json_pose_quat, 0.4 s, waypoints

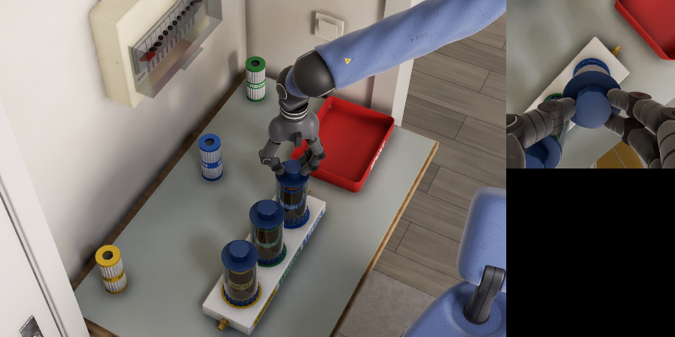R 630 -34 1090, 1 0 -100, -36 -93 0, 32, tips 0 -27 176, 15 27 177, -15 26 177. Camera -287 648 2472, 54 -34 -77, -55 -84 -1
{"arm": {"position": [0.630, -0.034, 1.090], "rotation": [0.000, 0.983, -0.183, 0.003], "gripper": 0.032, "thumb": [0.000, -0.027, 0.176], "index": [0.015, 0.027, 0.177], "middle": [-0.015, 0.026, 0.177]}}

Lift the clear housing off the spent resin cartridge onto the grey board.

{"arm": {"position": [0.627, -0.034, 1.090], "rotation": [0.000, 0.977, 0.213, 0.004], "gripper": 0.018, "thumb": [0.000, 0.001, 0.163], "index": [0.015, 0.004, 0.169], "middle": [-0.015, 0.004, 0.169]}}
